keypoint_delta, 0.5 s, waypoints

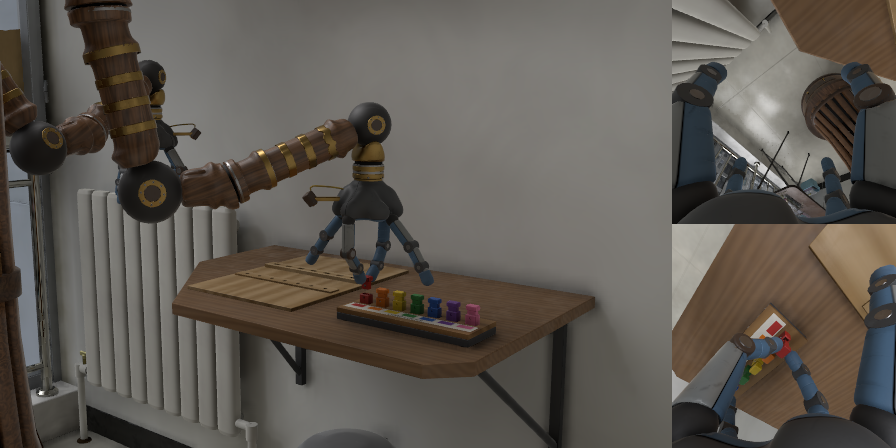R 57 350 1495, -2 100 -1, 62 2 78, 12, tips 0 -16 179, 137 0 165, 0 16 179, -136 0 165. L -455 257 1986, 0 100 0, 88 0 -48, 195, tips 0 110 179, 110 0 179, 0 -110 179, -110 0 179. Camera 432, 0 17 99, 100 0 0

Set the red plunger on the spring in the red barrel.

R500508501507500509492500490t500502499i500500500m500497498r499500500 L500500500
